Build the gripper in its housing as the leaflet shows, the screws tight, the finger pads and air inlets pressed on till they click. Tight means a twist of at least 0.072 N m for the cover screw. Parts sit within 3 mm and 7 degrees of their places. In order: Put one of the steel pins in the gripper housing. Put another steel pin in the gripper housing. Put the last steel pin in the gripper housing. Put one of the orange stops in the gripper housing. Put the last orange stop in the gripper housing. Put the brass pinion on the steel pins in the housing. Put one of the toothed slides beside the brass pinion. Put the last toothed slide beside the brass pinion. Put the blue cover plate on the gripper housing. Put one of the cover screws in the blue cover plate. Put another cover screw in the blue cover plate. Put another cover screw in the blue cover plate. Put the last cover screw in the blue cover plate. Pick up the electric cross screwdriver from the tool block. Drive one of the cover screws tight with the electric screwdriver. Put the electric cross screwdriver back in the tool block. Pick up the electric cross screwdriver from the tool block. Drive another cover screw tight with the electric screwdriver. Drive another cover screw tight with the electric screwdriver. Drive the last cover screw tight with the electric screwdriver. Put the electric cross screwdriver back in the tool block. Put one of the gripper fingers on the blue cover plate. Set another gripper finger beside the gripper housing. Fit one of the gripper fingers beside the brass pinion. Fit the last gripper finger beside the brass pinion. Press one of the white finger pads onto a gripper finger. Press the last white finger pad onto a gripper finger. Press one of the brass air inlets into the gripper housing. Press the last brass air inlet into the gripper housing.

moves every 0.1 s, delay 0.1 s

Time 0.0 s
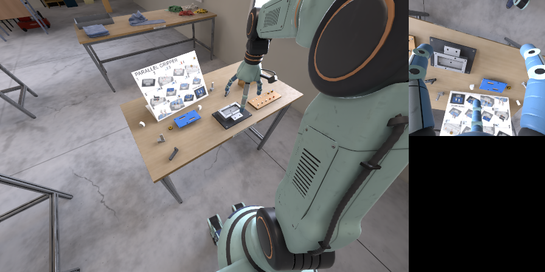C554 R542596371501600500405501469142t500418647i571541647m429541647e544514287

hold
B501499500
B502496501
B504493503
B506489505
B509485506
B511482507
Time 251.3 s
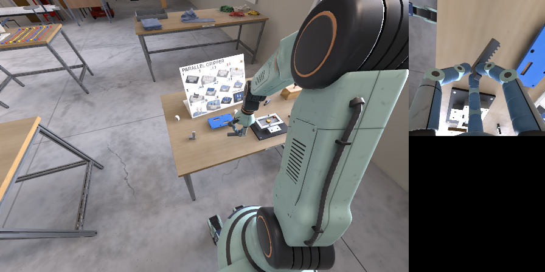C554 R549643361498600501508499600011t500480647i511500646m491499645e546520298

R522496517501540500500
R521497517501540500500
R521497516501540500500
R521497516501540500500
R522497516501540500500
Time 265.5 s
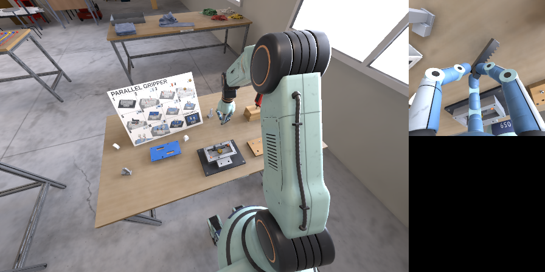C554 R529645384500600500577500436011t500480646i511500646m491499645e537532313

R500477483501474499500
R500484477502465499500
R500489474501461500500
R500491474501460500500
R500493474502460500500
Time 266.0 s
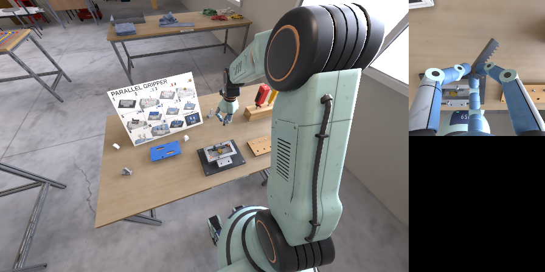C554 R529637371500600503600500495011t500480646i511500646m491499645e538522301

R500494474502460500500
R500495474501459500500
R500496474501460500500
R500497474501460501500
R500497474501460501500
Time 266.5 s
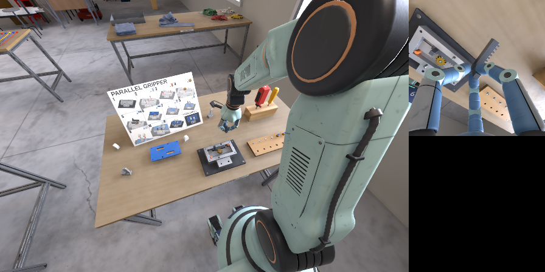C554 R528634358497600505580500560011t500480646i511500646m491499645e539516291

R500497474501459501500
R500498474500460502500
R500499474500459502500
R500499475500460501500
R500499476500461501500
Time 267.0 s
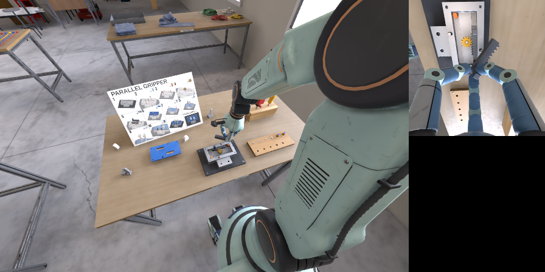C554 R528633344491600502515500599011t500480646i511500646m491499645e541511281

R500501478499465502500
R501502483499473501500
R501505489500482501500
R500515494500491500500
R500524498
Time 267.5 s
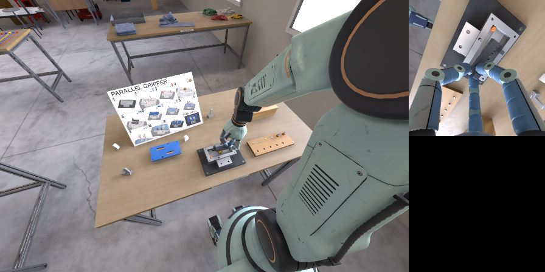C554 R528635334489599497464499593011t500480646i511500646m491499645e542510277

R500524501499500500500
R500518500
R500509500
hold
hold
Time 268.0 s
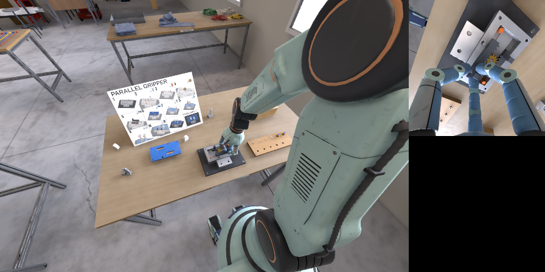C554 R528645334490599496464500593011t500480646i511500646m491499645e541513285

R499502501502498501500
R499505502503497502500
R500506501502497502500
R500507501502498501500
R500507501
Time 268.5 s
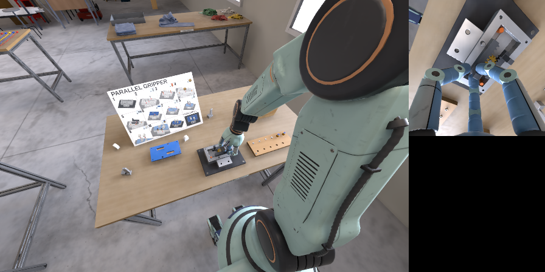C554 R528647335488599498460497592011t500480646i511500646m491499645e541514286

R500507500
R500507500
R500506500
R500503500
hold
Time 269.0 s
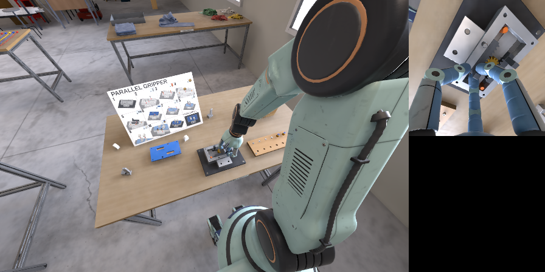C554 R528651335488599499460496591011t500480646i511500646m491499645e540515289

hold
R500500500i490498495m509498495
Ri499500500m501500500
Rt500498500i502501500m498501500
Rt500495500i503503500m497503500
Rt500489500i512510499m487510500
Rt500479500i524519499m474520500
